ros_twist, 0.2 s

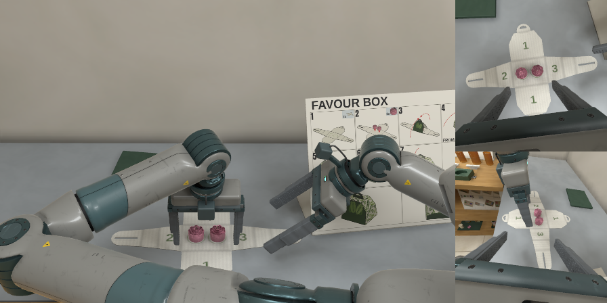R 528 285 83, -3 71 -71, 100 5 0, 128. L 499 422 44, 24 5 -97, 22 -98 0, 112. Camera -381 216 862, 82 15 -55, 19 -98 2

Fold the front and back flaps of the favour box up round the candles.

right_twist: {linear: {x: 0.000, y: 0.000, z: 0.000}, angular: {x: 0.00, y: 0.00, z: 0.00}}
right_gripper: {position: 0.128}
left_twist: {linear: {x: 0.001, y: 0.000, z: -0.073}, angular: {x: 0.00, y: 0.00, z: 0.00}}
left_gripper: {position: 0.112}
